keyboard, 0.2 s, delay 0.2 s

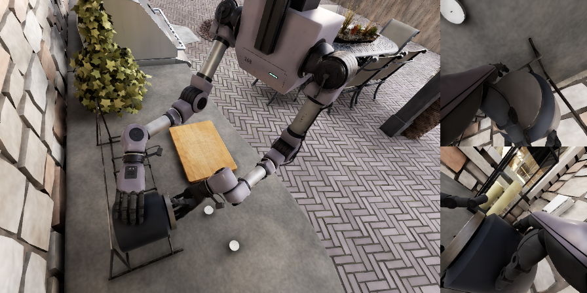R -167 657 289, -1 90 -43, 22 -41 -88, 96, tips 14 -15 122, 26 105 125, 5 106 125, -16 107 122, -40 102 103. L -77 706 301, -91 -5 -41, 10 -99 -9, 96, tips 15 38 107, 29 -133 105, 5 -134 105, -19 -133 102, -45 -124 83. Base. Camera 1766, 11 75 65, 99 -15 0

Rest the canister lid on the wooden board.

R> x5 L> s2 k1 thumb 0 -3 2 index -1 7 6 middle 0 6 5 ring 1 5 5 little 2 6 7
